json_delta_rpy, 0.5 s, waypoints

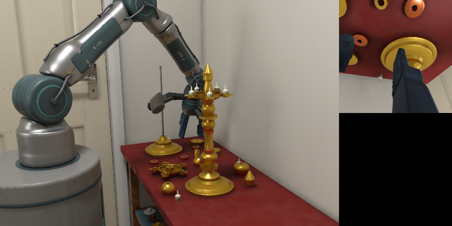R 573 290 82, -9 37 -93, -99 6 12, 63. Base. Camera -44 -1101 520, 37 90 -22, 92 -38 -3

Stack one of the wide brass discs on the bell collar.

{"arm": {"position": {"x": 83.9, "y": -27.3, "z": -40.0}, "rotation": {"roll": -19.0, "pitch": 0.6, "yaw": 0.3}}, "base": {"forward": 0.1, "left": -0.1, "turn_left": 0.0}}
